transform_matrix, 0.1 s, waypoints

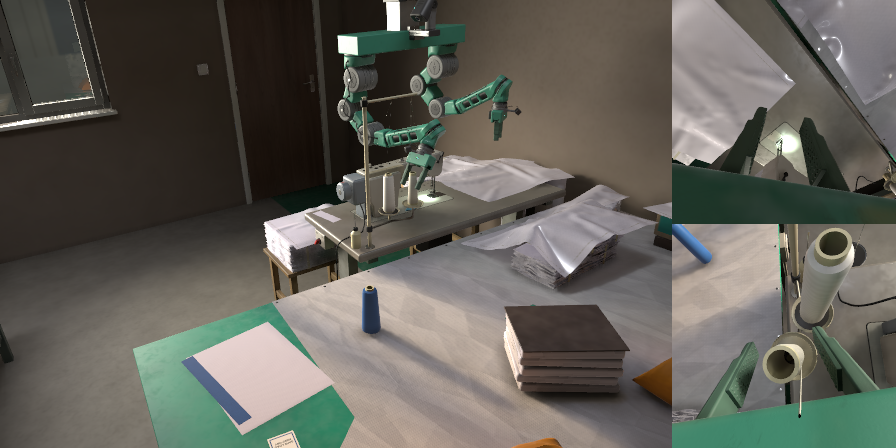R 445 -285 996, 9 -56 -83, -99 -17 0, 72. L 346 287 1068, 0 0 -100, 52 -85 0, 44. Base. Camera 2035 -1434 1727, -81 41 -41, 47 88 -6
right matrix: 0.139 -0.986 0.094 0.445 -0.814 -0.168 -0.557 -0.285 0.565 0.001 -0.825 0.996; gripper: 0.072
left matrix: 0.853 0.522 -0.005 0.346 0.522 -0.853 0.000 0.287 -0.004 -0.002 -1.000 1.068; gripper: 0.044
base: 0.000 0.000 0.000

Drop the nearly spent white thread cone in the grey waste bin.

right matrix: 0.144 -0.984 0.100 0.445 -0.812 -0.175 -0.557 -0.285 0.566 -0.001 -0.825 0.996; gripper: 0.032
left matrix: 0.860 0.510 -0.001 0.346 0.510 -0.860 0.002 0.287 0.001 -0.002 -1.000 1.068
